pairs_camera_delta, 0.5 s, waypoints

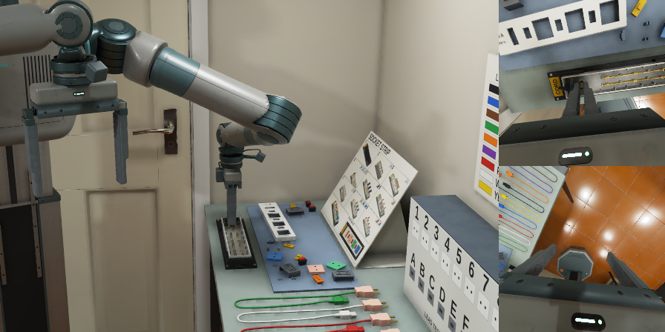R -277 26 1158, -1 95 30, -87 14 -47, 128. L -52 158 2071, -1 96 30, 11 29 -95, 10. Base. Camera 803, 1 -96 -30

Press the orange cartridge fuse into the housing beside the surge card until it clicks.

R: position x=+0 y=+0 z=+0 rotation rx=+0.0 ry=+0.0 rz=-0.1 | L: position x=-9 y=-5 z=-2 rotation rx=-0.2 ry=-0.2 rz=-0.1 grip=+6 | base forward=+0 left=+0 turn_left=+0.0
